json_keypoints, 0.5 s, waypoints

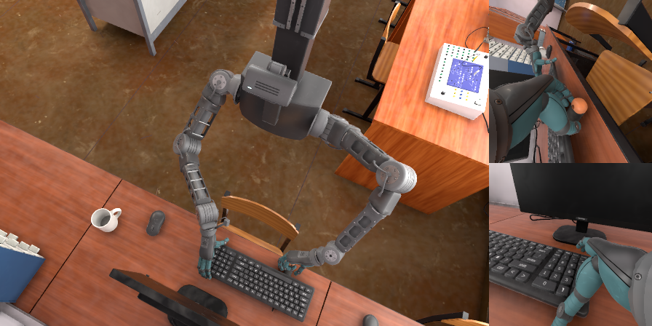R 659 51 20, 6 50 -86, 100 2 8, 96, tips 15 -37 106, 21 129 107, 4 131 108, -13 131 104. L 568 328 28, 55 1 -83, -3 100 0, 42, tips 15 -19 124, 24 -76 125, 6 -76 125, -10 -40 66. Camera 805 172 1388, -39 -15 -91, -44 90 4
{"right": {"points": [651.5, -8.6, 123.7, 601.2, 50.2, 15.2, 716.8, 52.3, 24.7], "thumb": [15.5, -36.8, 106.4], "index": [21.0, 129.4, 107.3], "middle": [3.8, 130.5, 108.4], "ring": [-12.7, 130.7, 104.3]}, "left": {"points": [501.8, 327.1, 127.9, 567.6, 359.6, 27.9, 569.2, 297.3, 28.2], "thumb": [15.4, -18.8, 124.0], "index": [24.0, -76.1, 125.4], "middle": [6.4, -76.3, 125.0], "ring": [-9.9, -40.3, 66.0]}}

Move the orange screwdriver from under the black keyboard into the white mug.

{"right": {"points": [650.6, -6.8, 115.7, 600.3, 52.1, 7.2, 715.9, 54.0, 16.7], "thumb": [14.0, -36.3, 106.4], "index": [21.0, 126.9, 109.3], "middle": [3.9, 130.6, 108.4], "ring": [-12.6, 130.4, 103.9]}, "left": {"points": [504.4, 326.2, 119.8, 570.3, 359.3, 19.9, 571.9, 295.7, 20.2], "thumb": [14.9, -19.2, 124.4], "index": [23.7, -74.9, 125.4], "middle": [6.0, -74.5, 125.3], "ring": [-9.9, -40.3, 65.5]}}
